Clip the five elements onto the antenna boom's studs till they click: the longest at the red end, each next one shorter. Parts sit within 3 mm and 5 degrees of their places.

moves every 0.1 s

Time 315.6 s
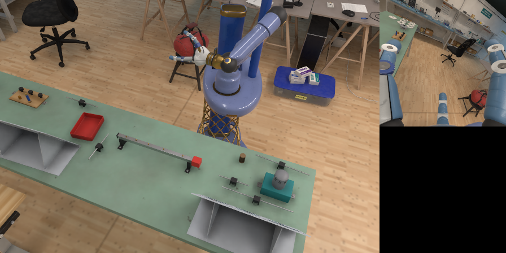C548 R491713566416507554554506584142t500418647i571541647m429541647e600680583

hold
R501499492500497500500t500506500i495497500m505497500
R502497480501492499500t500512500i490494500m510494500
R504496469502487498500i490494500m510494500
R504495462502484498500t500509499i491495499m509495499
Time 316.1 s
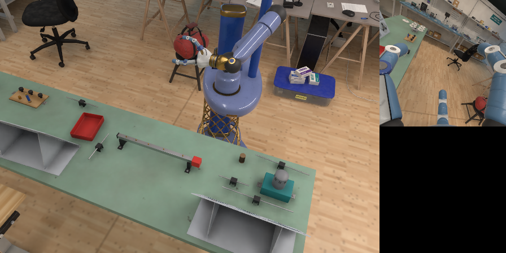C548 R492712556410508542542504591124t500430647i561535647m439535647e600679585

R504495459503482498500t500506500i491495500m509495500e499499510
R504495457503481498500t500505500i490495500m510495500e499499509
R505494456503481498500t500506500i490494500m510494500e496497509
R505494456502481498500t500507500i490494500m510494500e493496508
R504495456502481498500t500508500i490494500m510494500e491495507
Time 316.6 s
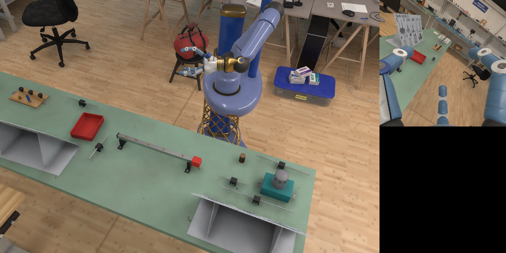C548 R493709531401510510510498599097t500439647i547527647m453527647e598678590

R504494456503481498500t500508500i490494500m510494500e490494505
R504494456503481498500t500508500i490494500m510494500e489494504
R504494456502481498500t500508500i490494500m510494500e488494503
R504494456502481497500t500509500i491495500m509495500e486494502
R503494456502480497500t500509500i495497500m505497500e485493501
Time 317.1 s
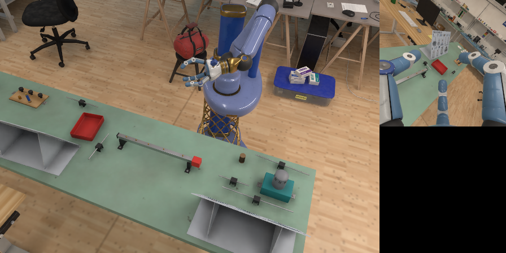C548 R496706506404515478477493597067t500452647i533519647m467519647e591674591

R503494456502480498500t500512500i496498500m504498500
R504494456502480498500t500512500
R504494455503480498500t500508498i487492496m513492496
R503493455503481498500t500501500i499500500m501500500
R503493456502481498500t500505499i495497499m505497499e474493492
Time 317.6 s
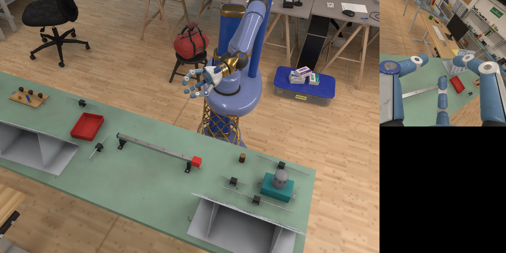C548 R498703481417521448445490583048t500463646i526515646m474515646e578669589

R503494456502480498500t500501501i506503502m494503502e472494491
R503494458502481498500i504502501m496502501
R502493461501482498500
R502494465501484498500
R502495469501486499500
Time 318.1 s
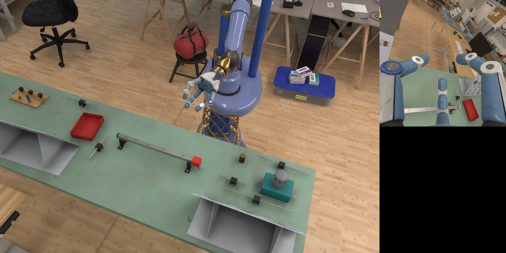C548 R500701459438526426422490562053t500465647i530517647m470517647e559666584

R500496478501490499500
hold
hold
R500499500
hold
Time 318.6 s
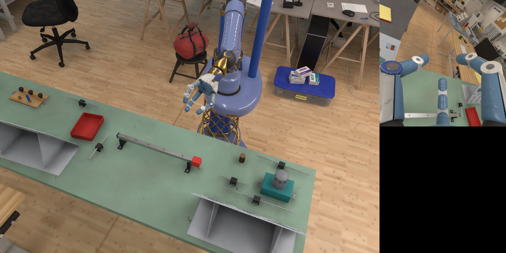C548 R500700455443527422418490557053t500465647i530517647m470517647e552666582

hold
R501499499499499500500
R505496492499495501500
R511491480499488502500
R518487468499480503500
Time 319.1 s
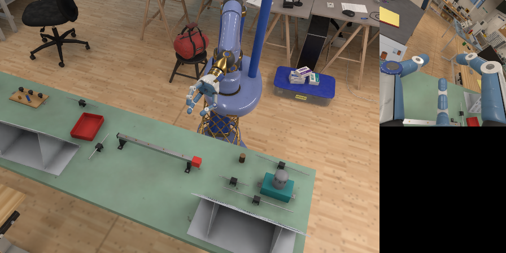C548 R503698449452525416412489546053t500465647i530517647m470517647e548667581

R526486459499473505500e466506486
R533488454499468508500e462510479
R539495452499463510500
R543508454500460512500
R545527458502458515500
